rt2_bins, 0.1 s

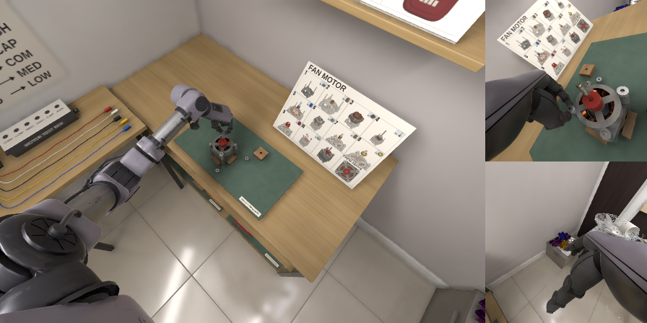R 403 -362 247, 31 13 -94, 38 -92 0, 96, tips 15 -12 123, 26 105 124, 5 106 125, -16 106 122, -40 102 103. L 525 443 101, 1 0 -100, -82 57 -1, 0, tips 10 -37 123, 21 -56 125, 5 -43 69, -11 -40 61, -27 -38 55. Base. Head 43 63. Camera 206 43 833, 33 31 -89, 68 -73 0

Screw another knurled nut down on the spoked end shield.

0 128 128 128 128 128 128 0 128 128 128 128 128 128 128 128 128 128 128 128 128 128 128 128 128 128 129 129 118 255 128 129 129 128 127 129 128 128 127 128 128 127 128 128 127 128 128 128 128 128
